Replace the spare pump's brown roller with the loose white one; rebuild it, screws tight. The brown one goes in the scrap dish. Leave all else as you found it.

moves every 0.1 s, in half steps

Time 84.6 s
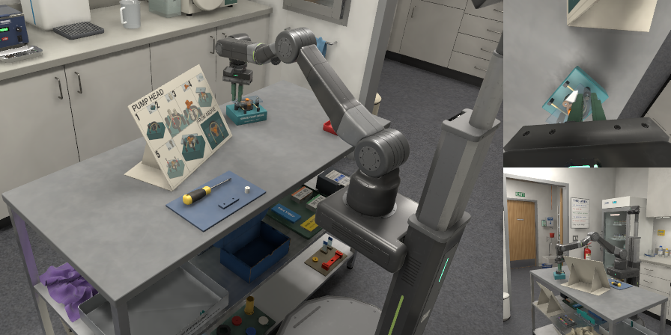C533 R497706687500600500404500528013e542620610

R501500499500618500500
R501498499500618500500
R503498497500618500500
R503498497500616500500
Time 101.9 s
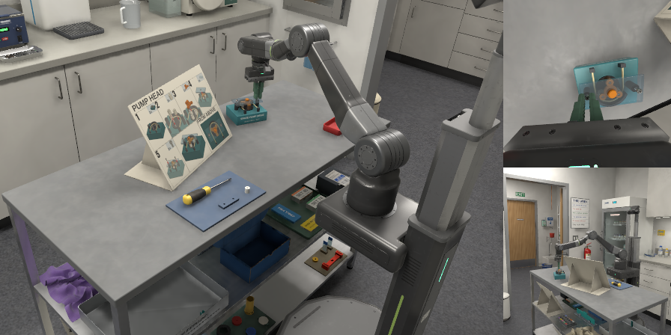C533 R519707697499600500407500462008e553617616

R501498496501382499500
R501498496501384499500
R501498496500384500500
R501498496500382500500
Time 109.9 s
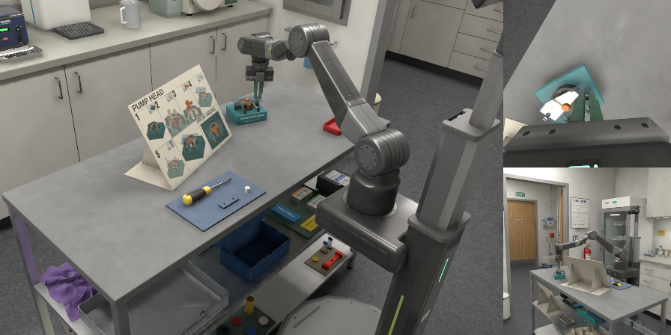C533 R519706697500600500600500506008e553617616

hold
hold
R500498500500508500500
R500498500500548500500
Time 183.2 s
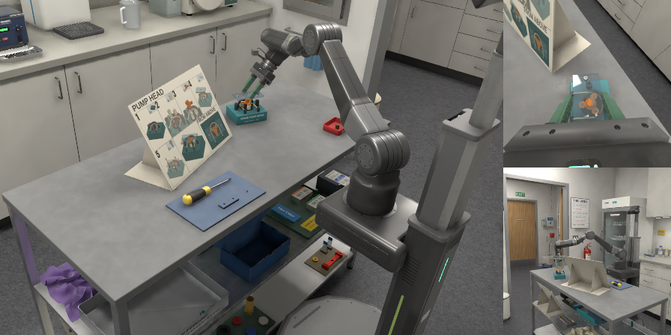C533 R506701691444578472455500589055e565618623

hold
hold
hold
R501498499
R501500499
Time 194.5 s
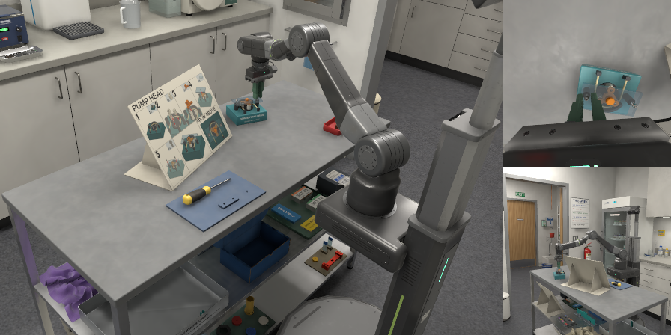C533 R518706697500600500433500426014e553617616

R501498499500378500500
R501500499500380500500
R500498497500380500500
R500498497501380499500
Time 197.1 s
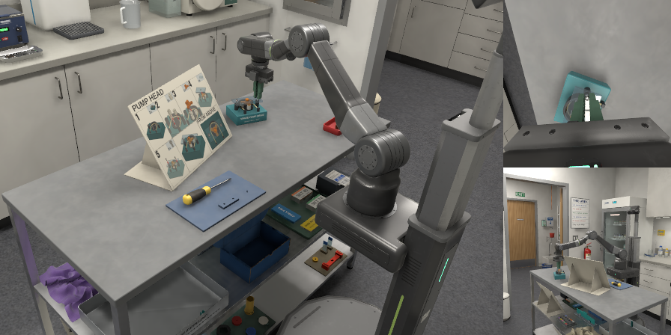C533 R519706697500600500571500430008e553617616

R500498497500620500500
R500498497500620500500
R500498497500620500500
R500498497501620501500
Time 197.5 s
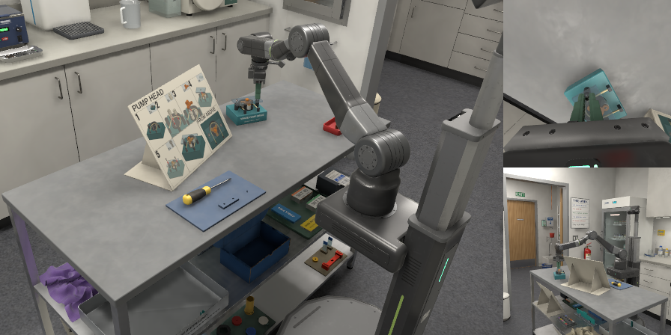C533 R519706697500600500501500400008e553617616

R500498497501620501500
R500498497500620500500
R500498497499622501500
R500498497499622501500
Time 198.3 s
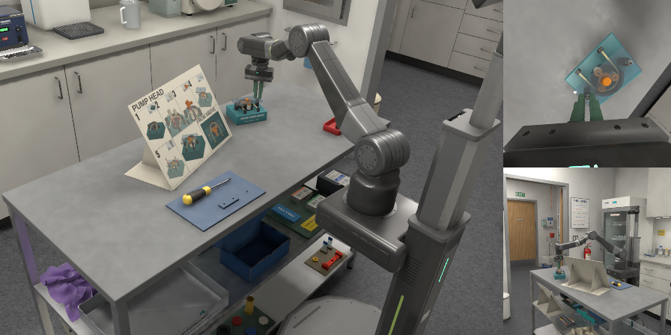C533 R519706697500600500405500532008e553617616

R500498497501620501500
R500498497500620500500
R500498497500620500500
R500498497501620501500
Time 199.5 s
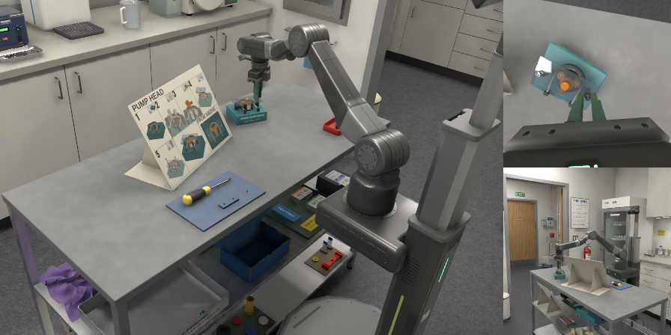C533 R518706697500600500544499590014e553617616

R501498499500406500500
R501500499500384500500
R503498497500380500500
R500498497500380500500
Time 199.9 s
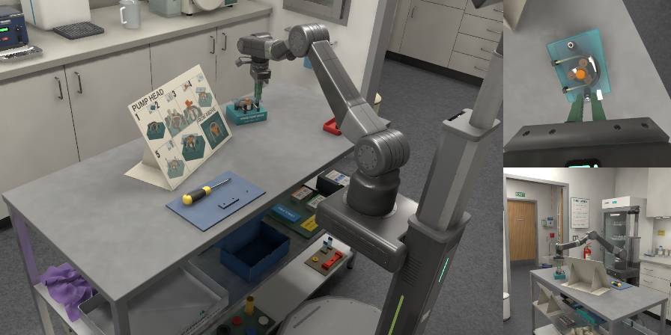C533 R519706697500600500462500593014e553617616

R500498497500380500500
R501498499500380500500
R501498499500380500500
R501498499500380500500
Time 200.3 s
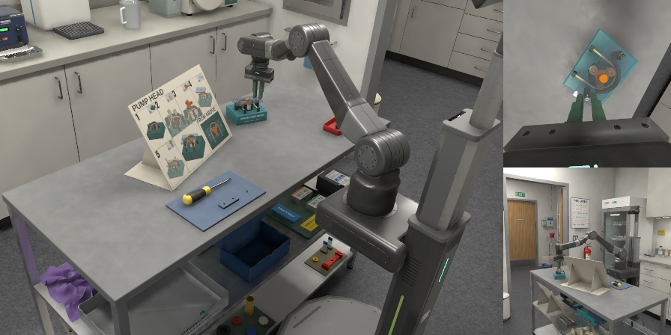C533 R519706697500600500408500539014e553617616

R500498497500378500500
R500498497500378500500
R500498497501380499500
R501498499501380499500
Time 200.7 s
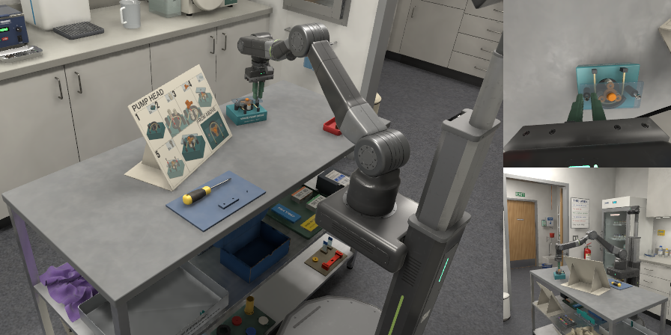C533 R519706697500600500418500443014e553617616

R500498497500380500500
R501498499500380500500
R501498499500380500500
R500498497500380500500
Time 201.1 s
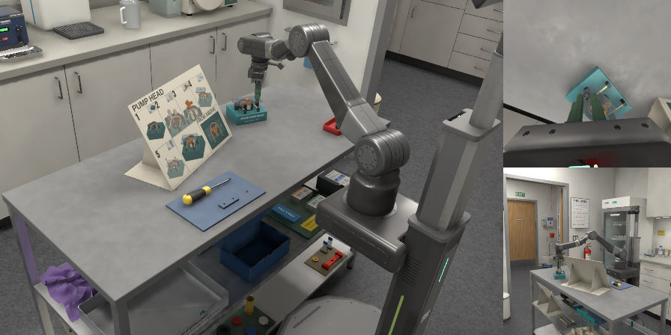C533 R519706697500600500493500400014e553617616

R500498497501380499500
R500498497501380499500
R500498497500380500500
R501498499500380500500
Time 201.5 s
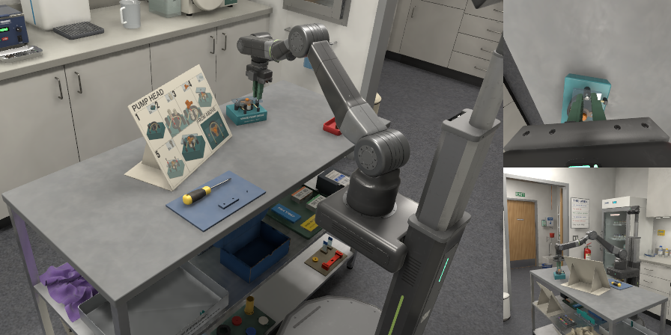C533 R518706697500600500566500425014e553617616

R503498497500380500500
R503498497500380500500
R500498497500388500486
R500498497500430500500
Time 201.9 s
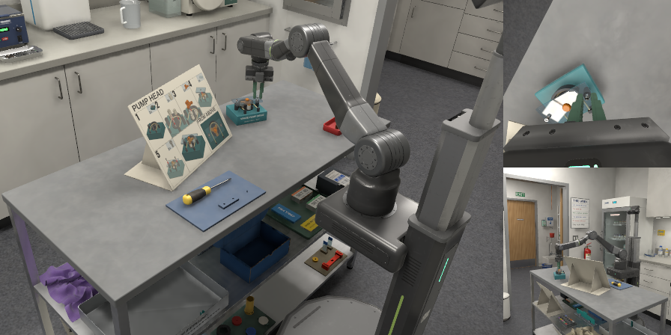C533 R519706697500600500600500509014e553617616

R500498497500474500500
R501498499
hold
hold
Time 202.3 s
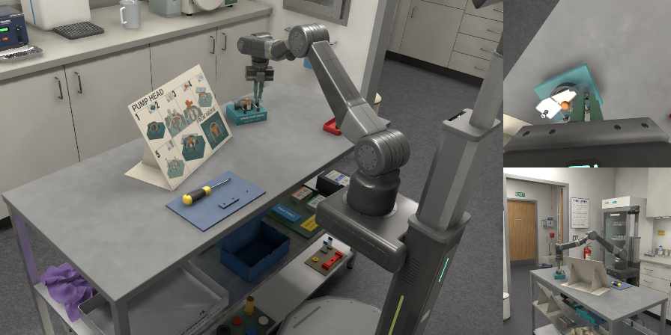C533 R519706697500600500599500513008e553617616

R500498497500508500500
R500498497501550501500
R500498497501594501500
R500498497500616500500
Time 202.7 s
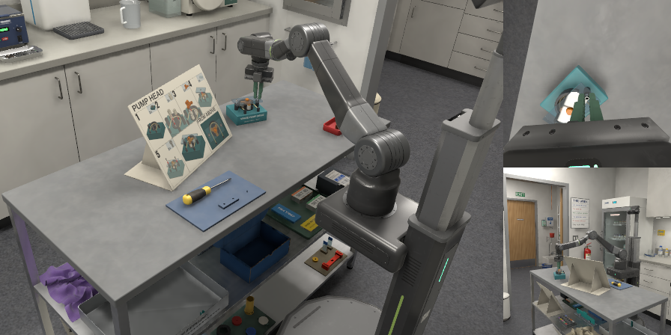C533 R519706697500600500594500467008e553617616

R501498499500620500500
R501498499500620500500
R501498499500620500500
R501498499500620500500
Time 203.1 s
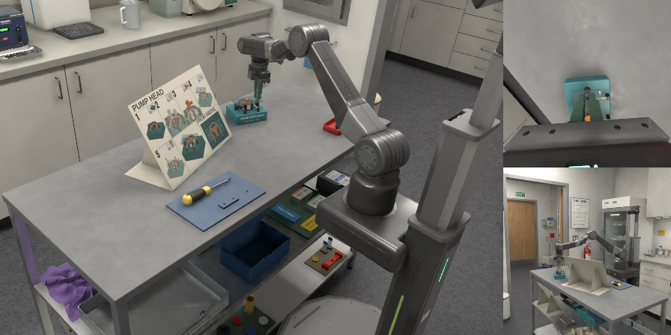C533 R518706697500600500533500406008e553617616

R501498496500620500500
R501498496500620500500
R501498496500620500500
R501498496500620500500
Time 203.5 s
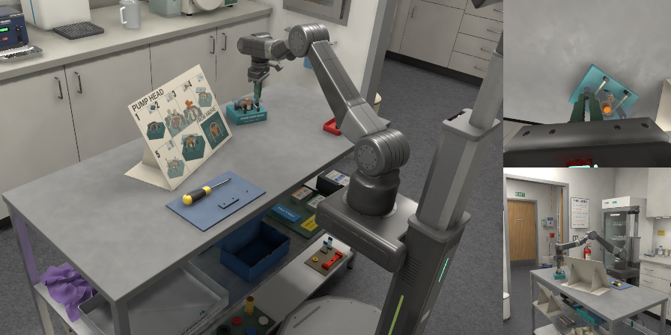C533 R518706697500600501448501415008e553617616

R501498496499620501500
R501498496499620501500
R501498496500620500500
R501498496500620500500
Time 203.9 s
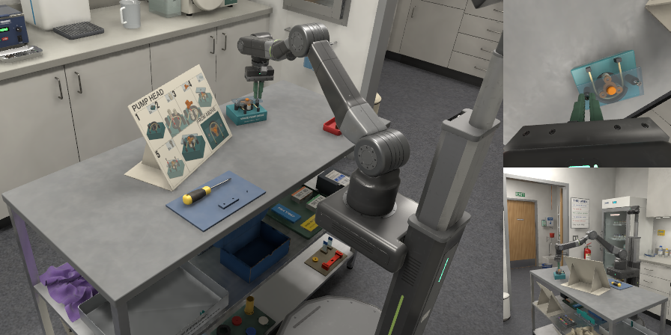C533 R519706697500600501401500488008e553617616

R500498494499620501500
R500498494499620501500
R500498494500620500500
R500498494500620500500
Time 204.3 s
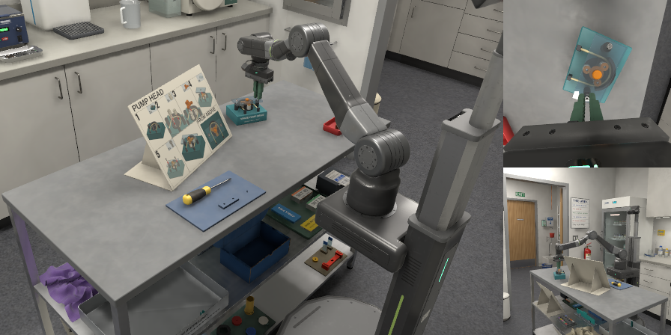C533 R519706697500600501428500570008e553617616

R498498496499620501500
R498498496499620501500
R498498496500620500500
R498498496501620501500
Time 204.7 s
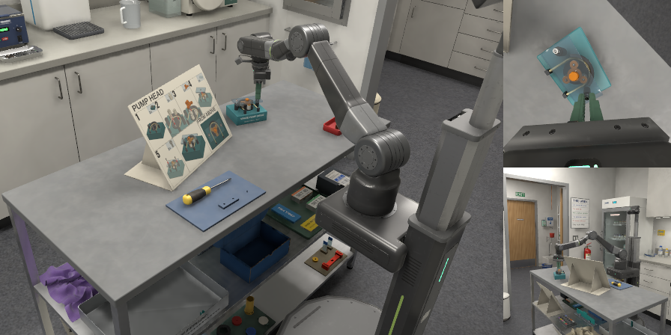C533 R519707697501600500498500600008e553617616

R498498496501612501500
R498498496500572500500
R500498497500526500500
hold
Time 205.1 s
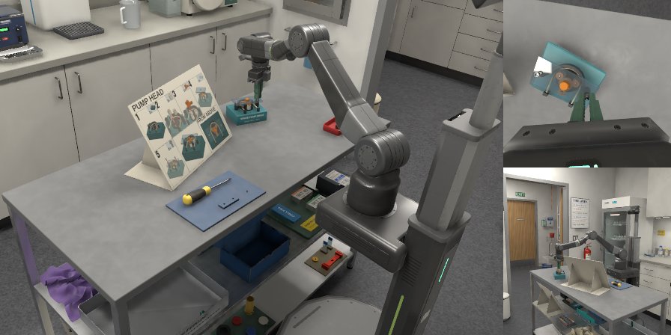C533 R519707697500600500550500587008e553617616

hold
R500498497500500500510
R498498496500500500506
hold
R500498497
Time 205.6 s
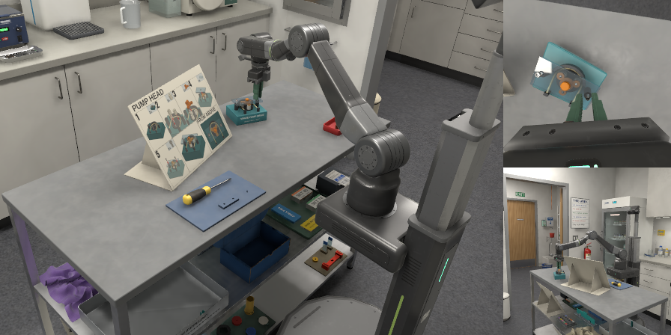C533 R519707697501600500550500587016e552617616

hold
hold
R501498499500474500500
R501498499500426500500
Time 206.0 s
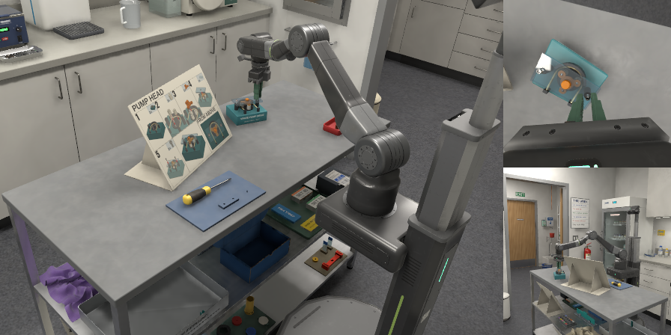C533 R519707697500600500537500593014e553617616

R501498499500392500500
R500498497500382500500
R500498497500380500500
R500498497500378500500
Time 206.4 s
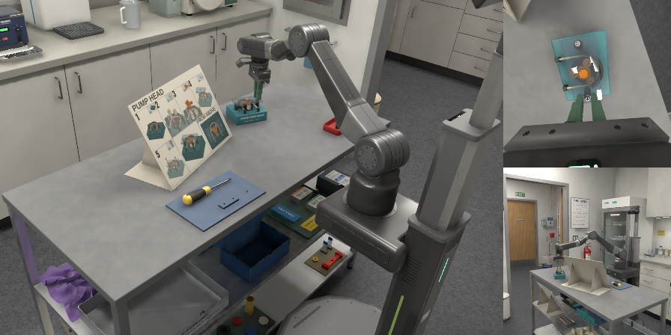C533 R519707697500600500452500588014e553617616

R501498499500380500500
R501498499500380500500
R500498497500380500500
R500498497500380500500
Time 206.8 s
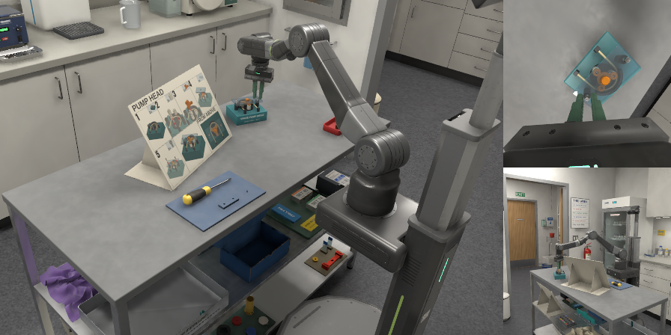C533 R519707697500600500402500517014e553617616

R500498497500380500500
R501498499500380500500
R501500499501380499500
R501498499501380499500
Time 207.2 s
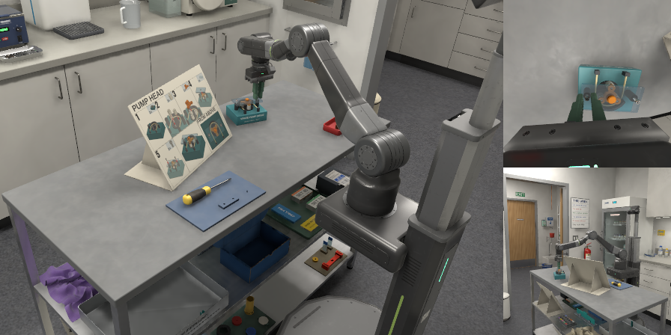C533 R519707697500600500425500434014e553617616

R500498497500380500500
R500498497500380500500
R500498497500380500500
R500498497501378499500
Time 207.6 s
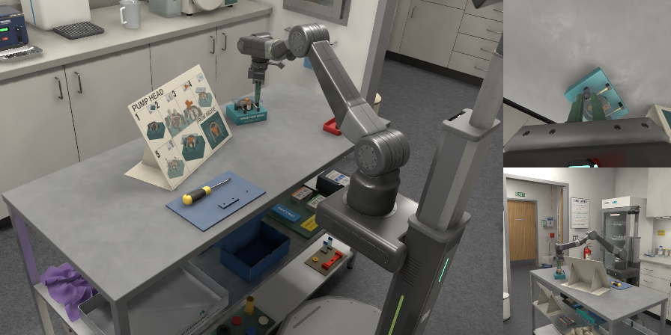C533 R518707697500600500504500400014e553617616

R501498499501378499500
R501498499500380500500
R501498499500380500500
R500498497500380500500
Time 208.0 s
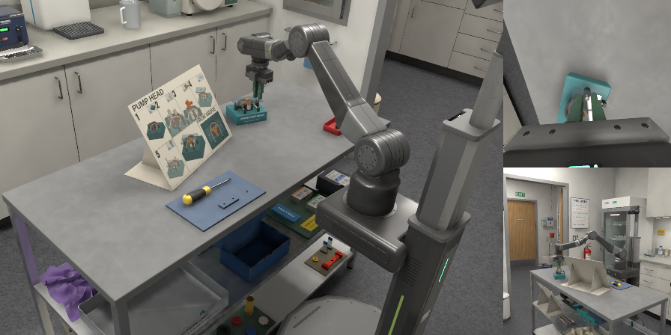C533 R519707697500600500574500433014e553617616

R500498497500380500500
R500498497500380500500
R503498497500406500486
R503498497500454500500
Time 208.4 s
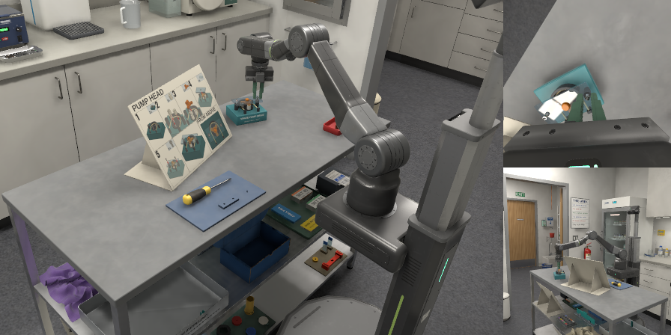C533 R519707697500600500599500512014e553617616

R501498499
hold
hold
hold
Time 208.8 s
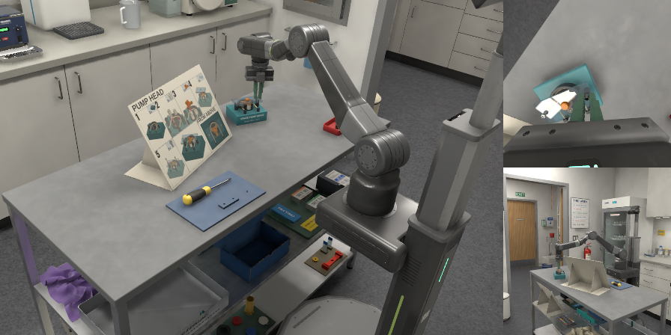C533 R519707697500600500599500513008e553617616

R500498497500526500500
R500498497500574500500
R500498497500608500500
R500498497501618499500
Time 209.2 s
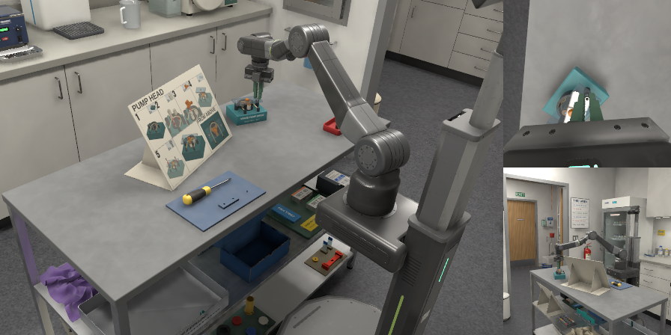C533 R519707697500600500590500457008e553617616

R500498497501620499500
R500498497501620501500
R500498497501620501500
R500498497500620500500
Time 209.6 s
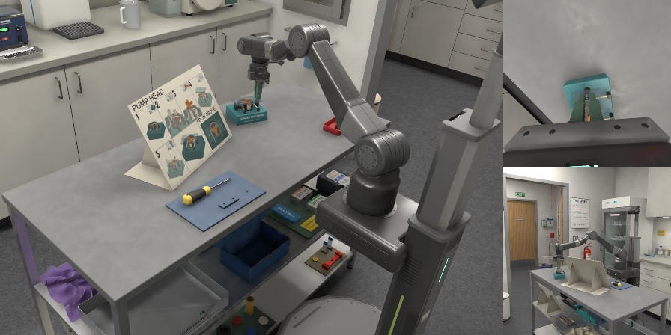C533 R519707697500600500534500406008e553617616

R500498497500620500500
R500498497500620500500
R501498496500620503500
R501498496500620503500
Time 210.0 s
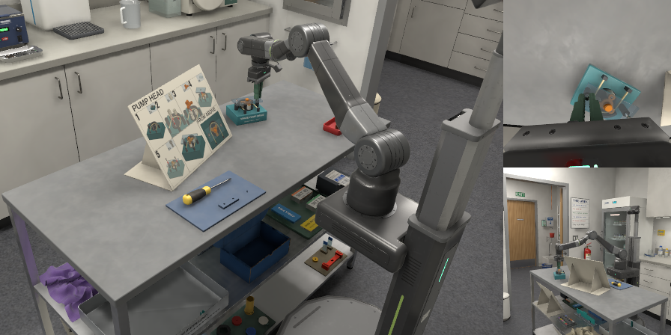C533 R519707697500600501448500415008e553617616

R501498496500622500500
R501498496499622499500
R501498496499620501500
R500498497499620501500
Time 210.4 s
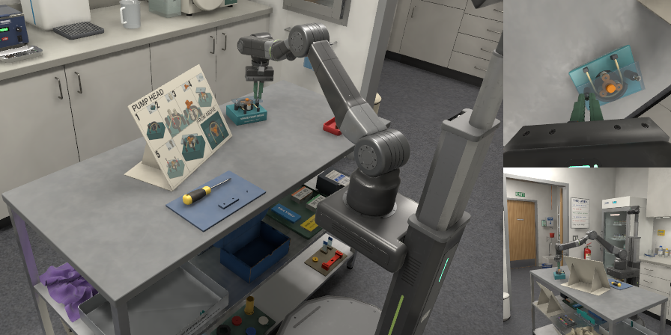C533 R519707697500600500400500499008e553617616

R500498497500620500500
R500498497500620500500
R500498497501620501500
R500498497501620501500
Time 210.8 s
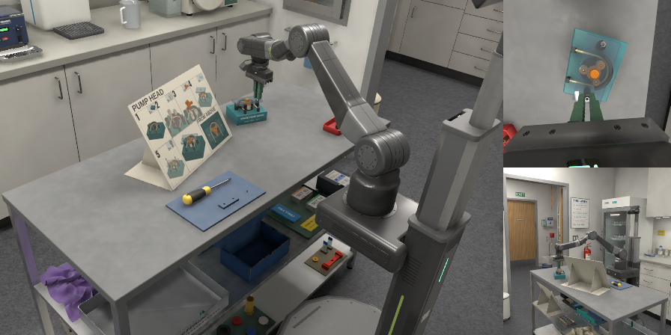C533 R519707697500600500437500577008e553617616

R500498497500620500500
R500498497500620500500
R500498497501620501500
R500498497501620501500
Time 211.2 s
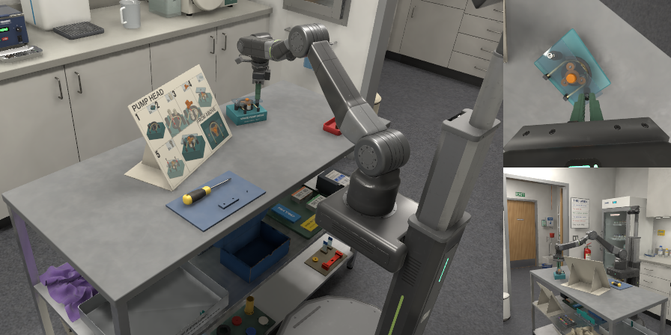C533 R519707697500600500520500598008e553617616

R500498497500594500510
R500498497500546500506
hold
hold
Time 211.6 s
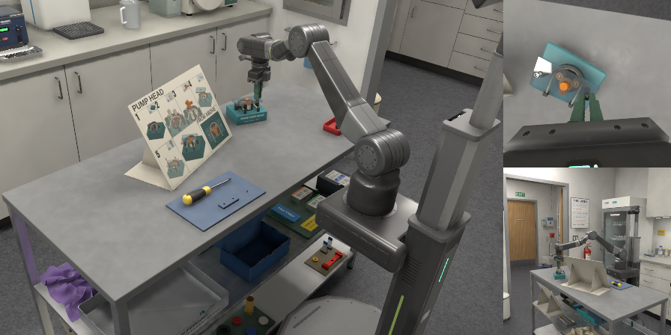C533 R519707697501600500550500587015e553617616

hold
hold
R500498497500474500500
R500498497500426500500
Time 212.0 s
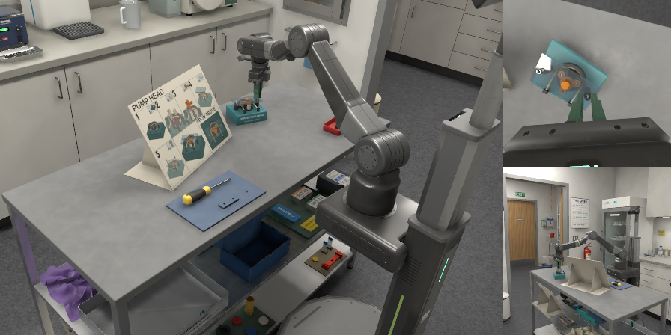C533 R518707697500600500536500593014e552617616

R501498499500392500500
R501498499500382500500
R501498499500380500500
R500498497500380500500
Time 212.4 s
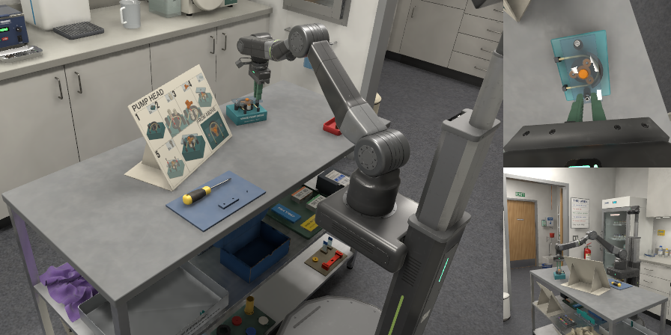C533 R519707697500600500462500592014e553617616

R500498497500380500500
R500498497500380500500
R501498499500380500500
R503498497500380500500
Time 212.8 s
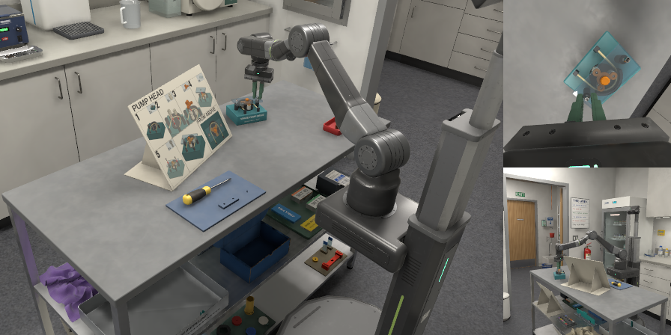C533 R518707697500600500404500528014e553617616

R503498497500380500500
R500498497500380500500
R500498497500380500500
R500500497501380499500
